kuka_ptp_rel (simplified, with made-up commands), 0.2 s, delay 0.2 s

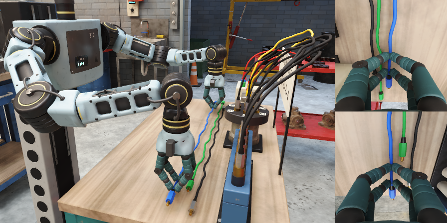R joints 56 42 -42 72 58 -102 16, 560 -345 45, 0 0 -100, 100 -1 0, 0, tips 19 -5 131, 19 7 133, -19 10 133, -19 -7 133. L joints 59 36 -50 76 60 -101 29, 560 261 43, 0 0 -100, -100 -3 0, 0, tips 18 4 131, 19 -9 132, -19 -13 132, -19 4 131. Torso joints 635. Base. Camera 705 -871 417, -28 90 -34, 95 30 0

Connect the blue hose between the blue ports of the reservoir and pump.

R: PTP_REL {A1 -0.57, A2 2.65, A3 2.78, A4 2.22, A5 5.84, A6 -0.37, A7 4.16}
R: GRIP(0.5)
L: PTP_REL {A1 -1.60, A2 2.85, A3 3.72, A4 3.07, A5 4.54, A6 0.60, A7 4.39}
